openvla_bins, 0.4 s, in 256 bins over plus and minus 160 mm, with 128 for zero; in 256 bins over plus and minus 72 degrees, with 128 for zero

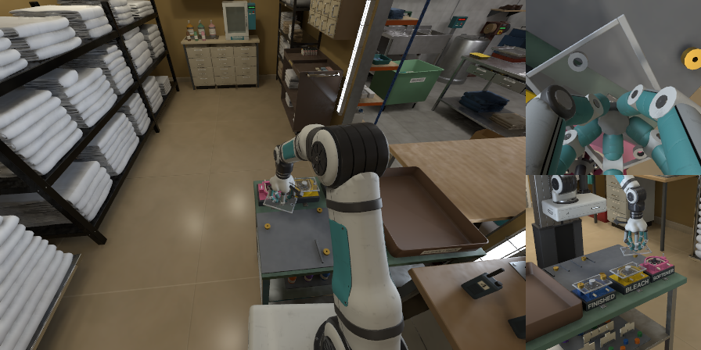R 80 107 914, -1 73 69, -97 -18 18, 20, tips 0 -19 147, 18 -6 147, 11 15 147, -11 14 147, -17 -5 146. Base. Camera 1673, 0 -72 -70

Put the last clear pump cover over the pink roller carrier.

110 74 162 128 100 102 9 128 128 128 128 128 128 128 128 128 128 128 128 128 128 128 128 128 128
